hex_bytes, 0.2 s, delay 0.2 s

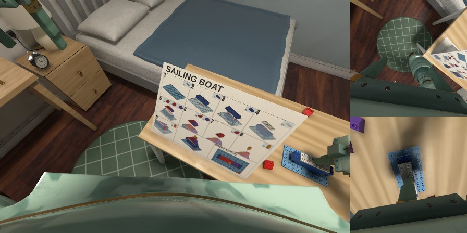R 514 498 80, 0 100 0, -45 0 -89, 0. L -311 186 283, 1 100 0, 100 -1 -5, 110. Base. Camera 565, 0 89 46, 100 0 0

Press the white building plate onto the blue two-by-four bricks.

8017FE7D5800800800FFF800800800800800800000800800800
